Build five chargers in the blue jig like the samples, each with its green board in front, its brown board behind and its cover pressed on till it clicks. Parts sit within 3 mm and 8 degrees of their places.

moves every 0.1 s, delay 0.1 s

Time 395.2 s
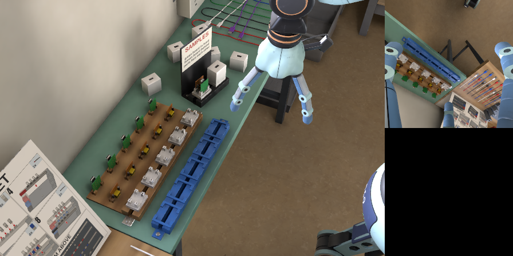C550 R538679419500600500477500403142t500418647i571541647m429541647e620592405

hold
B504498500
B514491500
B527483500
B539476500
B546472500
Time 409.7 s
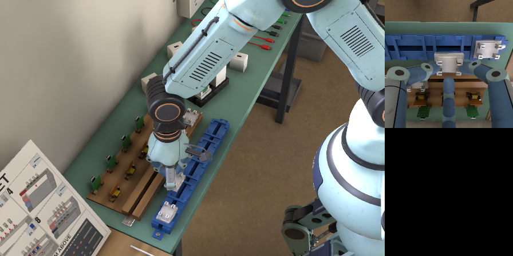C550 R486739413500600498418499443026t500476646i521514646m488507642e542613426

R504505498
hold
hold
Ri492488495
hold
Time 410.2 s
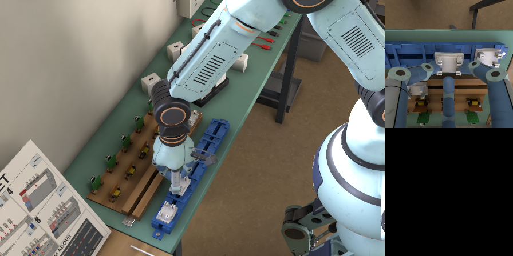C550 R487740412501600497418499443025t500476646i521514646m489506642e543613425

hold
R500501500499499500500
R500502501499497500500
R501504501
R500505500
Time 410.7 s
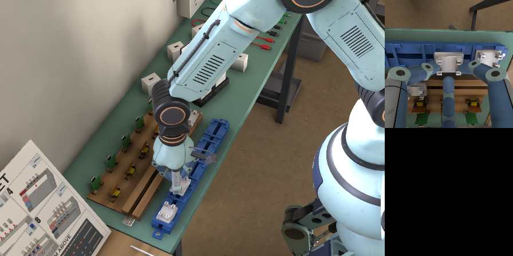C550 R488741413501600496420499441025t500476646i521514646m489506642e542613425

R500505500
R500505500
R500505500
R500505500
R500505500
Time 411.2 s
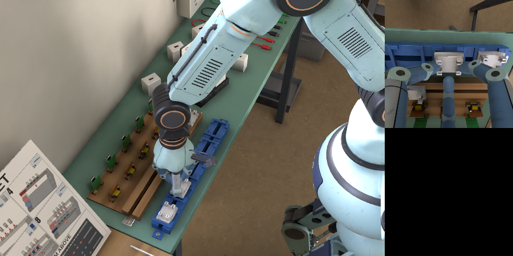C550 R487744412501600496420499441025t500476646i521514646m489506642e540614425

R500505500i493488496
R500504500
R500503500
hold
hold
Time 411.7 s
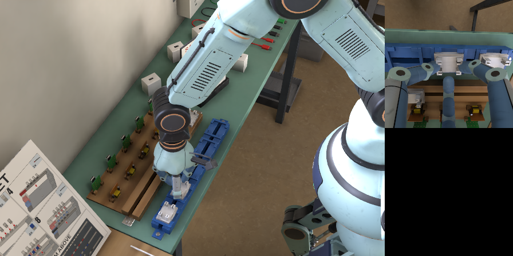C550 R487746412501600496420499441025t500476646i521514647m489506642e539615425

Rt500506498i493492497
Rt500502499i498497499
R500500500t500499500i501500500m499501500
Rt500497500i503501500m497502500
Rt500495500i504502500m495503501
Rt500492500i507503500m487507503
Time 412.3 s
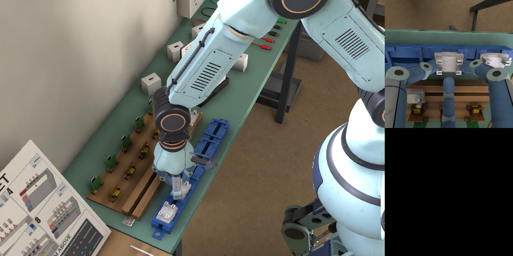C550 R487746412501600496420499441030t500473647i523515647m488507642e539615425

Rt500493500i507502500m487508503
Rt500498500i503500500m489506503
Rm494504502
Ri499499500m497502501
Rt500501500
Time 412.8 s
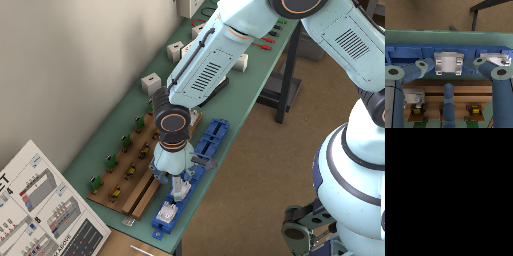C550 R487746412501600496420499441049t500467647i529517647m473515646e539615425

Rm499501500
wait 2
R500497500
R500493500
R500489500
R500486502t500498500i502501500m498501500
R497488508
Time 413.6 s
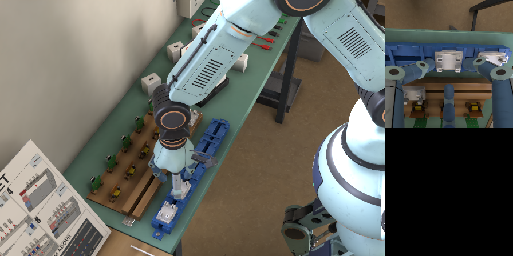C550 R487743412501600496420499441049t500467647i528516647m472516647e541614425

R493491517500501500500
R487494528501502501500
R484496536
R483498539502501500500
R484500538502502500500
